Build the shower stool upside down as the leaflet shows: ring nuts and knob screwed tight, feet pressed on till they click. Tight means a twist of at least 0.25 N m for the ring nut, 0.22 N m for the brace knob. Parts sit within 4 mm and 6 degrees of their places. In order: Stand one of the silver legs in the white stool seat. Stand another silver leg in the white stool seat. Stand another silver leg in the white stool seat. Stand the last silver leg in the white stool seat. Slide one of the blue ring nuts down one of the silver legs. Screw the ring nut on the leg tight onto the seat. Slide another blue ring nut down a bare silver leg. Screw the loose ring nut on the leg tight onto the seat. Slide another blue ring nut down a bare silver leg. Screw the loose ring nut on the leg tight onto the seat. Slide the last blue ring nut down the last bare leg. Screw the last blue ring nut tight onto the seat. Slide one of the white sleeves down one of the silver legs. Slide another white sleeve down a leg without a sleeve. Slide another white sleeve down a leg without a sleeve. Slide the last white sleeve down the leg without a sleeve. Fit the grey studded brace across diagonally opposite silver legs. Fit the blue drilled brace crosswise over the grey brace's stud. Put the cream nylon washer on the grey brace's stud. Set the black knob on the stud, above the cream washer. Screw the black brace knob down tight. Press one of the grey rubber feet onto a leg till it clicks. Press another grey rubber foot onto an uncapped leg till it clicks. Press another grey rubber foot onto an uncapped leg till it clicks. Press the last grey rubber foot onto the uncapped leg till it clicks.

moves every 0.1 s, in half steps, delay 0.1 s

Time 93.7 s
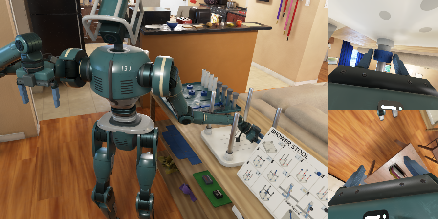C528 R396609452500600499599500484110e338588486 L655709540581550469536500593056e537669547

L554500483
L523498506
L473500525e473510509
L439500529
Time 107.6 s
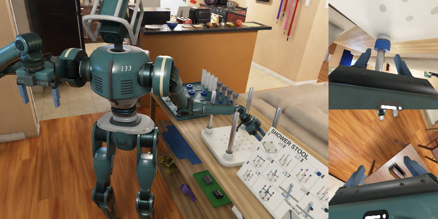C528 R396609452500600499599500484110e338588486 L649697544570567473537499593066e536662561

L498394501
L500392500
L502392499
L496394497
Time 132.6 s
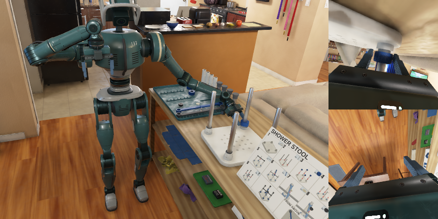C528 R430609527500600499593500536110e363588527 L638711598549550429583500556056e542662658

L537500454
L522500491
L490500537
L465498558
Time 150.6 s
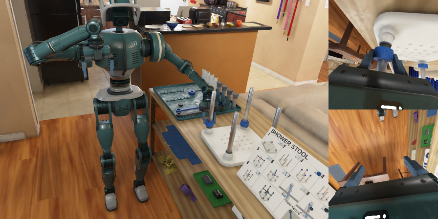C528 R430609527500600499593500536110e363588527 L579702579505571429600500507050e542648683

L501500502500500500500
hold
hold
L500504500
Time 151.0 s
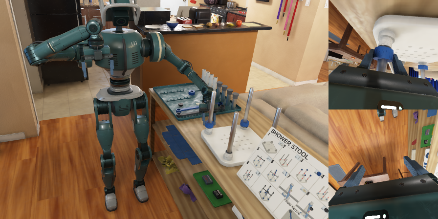C528 R430609527500600499593500536110e363588527 L579703579505570429600500507050e541649683

L500510500
L500518500
L500522500500500500515
L500518500500500500505
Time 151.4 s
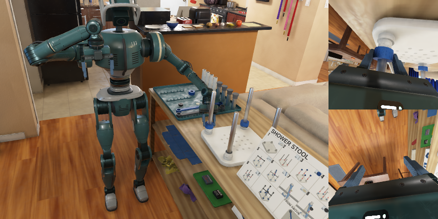C528 R430609527500600499593500536110e363588527 L579706579505571429600500507054e541650682

hold
hold
L499500503497500499500
L501502506484500499500
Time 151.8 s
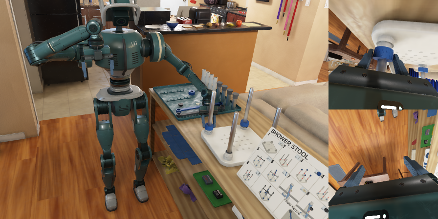C528 R430609527500600499593500536110e363588527 L579707579505570429600500507055e541651682

L503504510472500498500
L505506513466498499500
L505504513465498498500
L495502507479498498500
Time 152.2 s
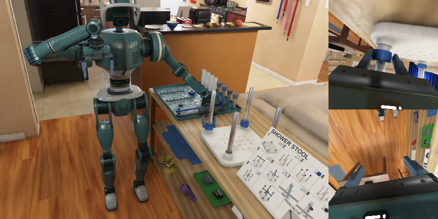C528 R430609527500600499593500536110e363588527 L580708582506556417600501508055e533655684

L488502495
L491500460
L501502432
L509500444
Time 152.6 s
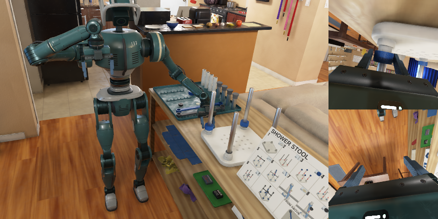C528 R430609527500600499593500536110e363588527 L579708578508550414600500509056e528660682

L516500483
L508500538
L500498570
L490500559
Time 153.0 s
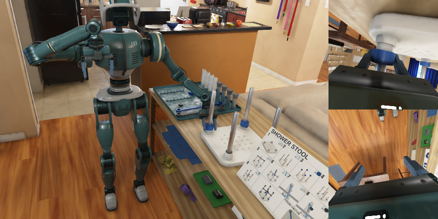C528 R430609527500600499593500536110e363588527 L580709577507551414600500509056e531661679

L485500519e489494517
L491502464e517502485
L500502430e535508459
L508500442
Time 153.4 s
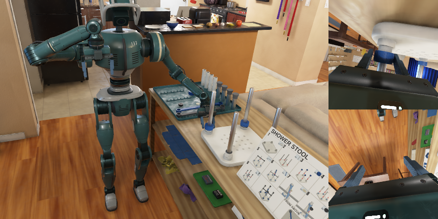C528 R430609527500600499593500536110e363588527 L579709576508550414600500509055e530660680

L516500483
L509498536
L500500570
L489500557
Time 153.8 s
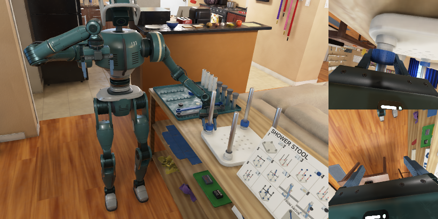C528 R430609527500600499593500536110e363588527 L580709577507550414600500509055e531660679

L484502517
L492500462
L500502430
L507502443
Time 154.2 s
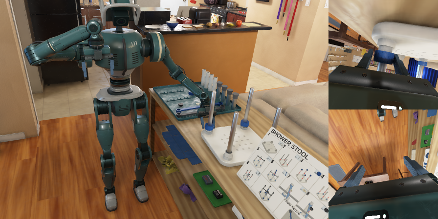C528 R430609527500600499593500536110e363588527 L579709578508550414600500509056e528660682

L513500482
L509498536
L499498568
L490500555
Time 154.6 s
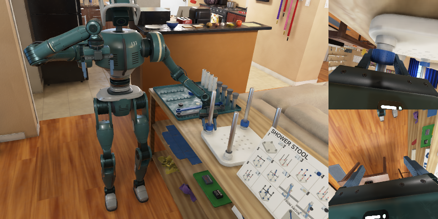C528 R430609527500600499593500536110e363588527 L580709579508551414600500509055e529660681

L483502515
L492502462e514504484
L500502430e534508460
L508502444e530506462
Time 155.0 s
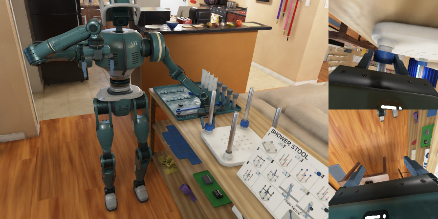C528 R430609527500600499593500536110e363588527 L579709578508550414600500509056e528660682

L514500484e513502482
L510500537e489496517
L499498568e472490541
L489500557e473490539
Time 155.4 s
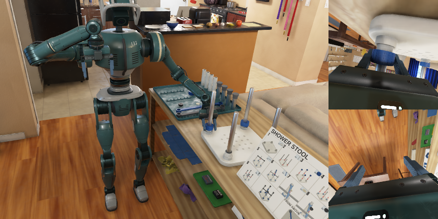C528 R430609527500600499593500536110e363588527 L580709577507551414600500509056e531661679

L483500515
L490500463
L500502430
L510500441
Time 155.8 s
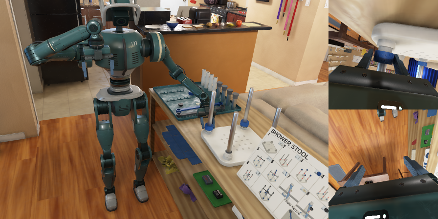C528 R430609527500600499593500536110e363588527 L579709576508550414600500509055e530660680

L515500481
L510500537
L500500570
L491500556
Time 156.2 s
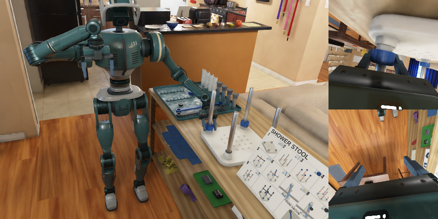C528 R429609527500600499593500536110e363588527 L580709577507551414600500508056e531661679

L484500517
L490500463
L501502432
L509502444
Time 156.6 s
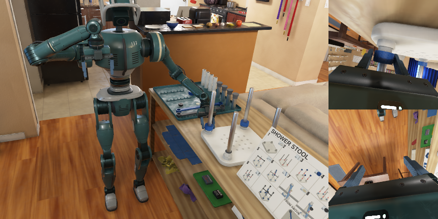C528 R430609527500600499593500536110e363588527 L579709576508550414600500509055e530661680

L516500483
L507500537
L500498570e474486542
L499498559e478486536
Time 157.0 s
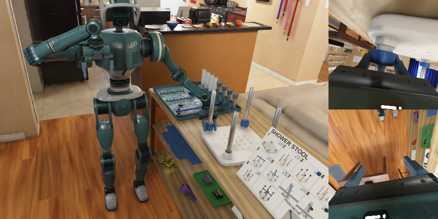C528 R430609527500600499593500536110e363588527 L580710577507551414600500509055e531661678

Le491494513
L501500502
hold
hold
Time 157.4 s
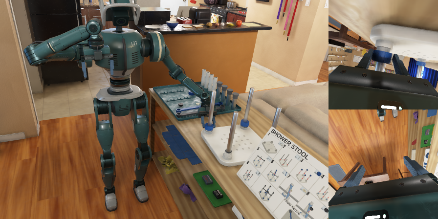C528 R430609527500600499593500536110e363588527 L580709582507550414600500508055e528659683

L493502504
L485504501
L488504468
L499502433
L508502442
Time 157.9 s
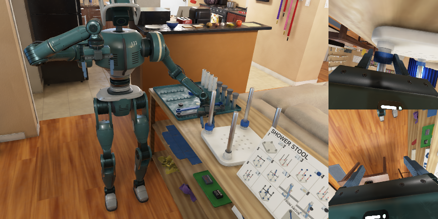C528 R430609527500600499593500536110e363588527 L579710579508550414600500509056e529661680

L513500482
L507500537
L499498568
L490500555
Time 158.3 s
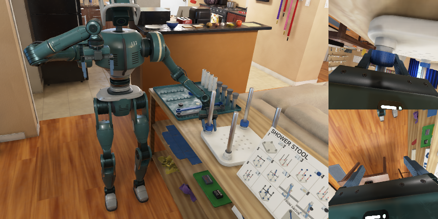C528 R430609527500600499593500536110e363588527 L580710578507551414600500509056e528660682

L484500517498502501500
L492500462e515504486
L502500429
L508502442
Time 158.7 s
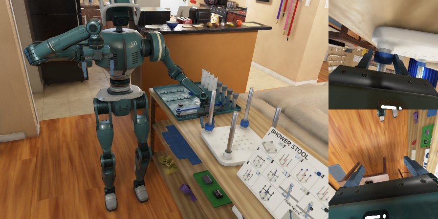C528 R430609527500600499593500536110e363588527 L579710581507550414600500509056e527660682

L514500484
L508500538
L500498570
L491500556
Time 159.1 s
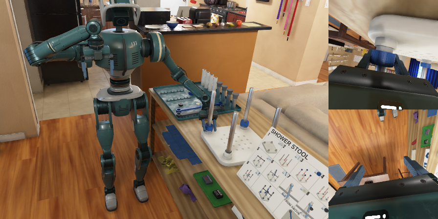C528 R430609527500600499593500536110e363588527 L580710578507550414600500508056e529660682

L484502517
L490502463
L500502430
L510500441
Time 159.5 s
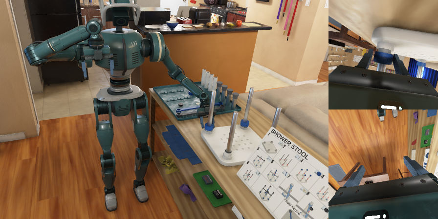C528 R430609527500600499593500536110e363588527 L579710581507550414600500508056e527660682

L516500483
L508500538
L502500571
L492500558e475486540
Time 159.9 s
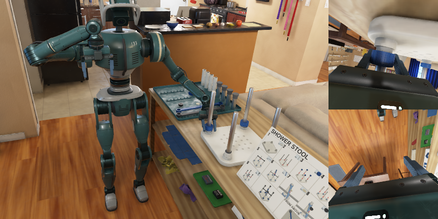C528 R430609527500600499593500536110e363588527 L580710578507550414600500508056e528661681

L484500517
L490500463
L500502430500500500500
L508502442
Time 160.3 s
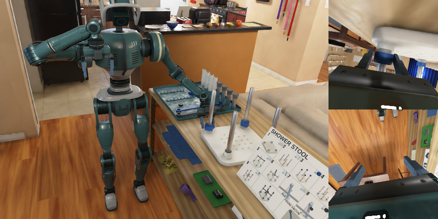C528 R430609527500600499593500536110e363588527 L579710581507550414600500509056e528660683

L516500483
L510500537
L502498571
L496500558
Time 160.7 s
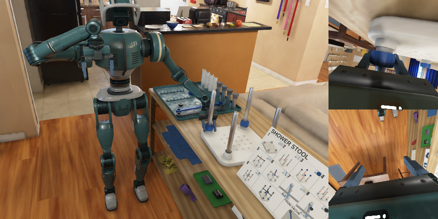C528 R430609527500600499593500536110e363588527 L581711576507550414600500508055e530661679

hold
hold
hold
L500500500
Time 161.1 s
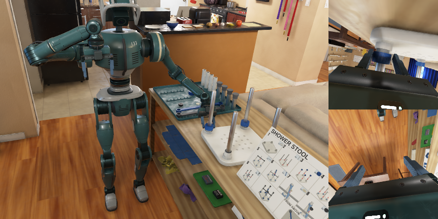C528 R430609527500600499593500536110e363588527 L580711583507550414600500508055e527660683

hold
L496500500
L487498500
L486500478
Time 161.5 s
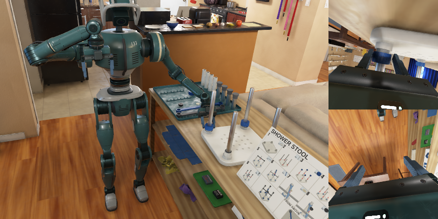C528 R430609527500600499593500536110e363588527 L580711583507550414600500508055e526660684

L495500442e528504472
L506500432
L516498460
L515500512
